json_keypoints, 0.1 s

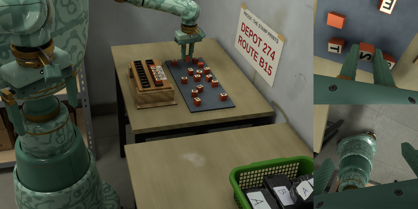R 411 -192 355, 0 0 -100, 0 -100 0, 110. L 141 655 52, 0 1 -100, -47 -88 -1, 23. Base. Camera 906 -446 760, -52 61 -59, 75 66 2
{"right": {"points": [410.8, -192.2, 474.6, 410.7, -127.2, 354.5, 410.7, -257.2, 354.6]}, "left": {"points": [140.7, 653.7, 172.0, 131.2, 636.3, 51.7, 151.2, 674.2, 52.3]}, "base": [0.0, 0.0, 0.000]}

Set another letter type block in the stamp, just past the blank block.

{"right": {"points": [410.9, -192.3, 474.5, 410.9, -127.3, 354.5, 410.9, -257.3, 354.5]}, "left": {"points": [137.7, 640.0, 212.6, 136.9, 630.8, 92.6, 140.8, 650.4, 92.7]}}
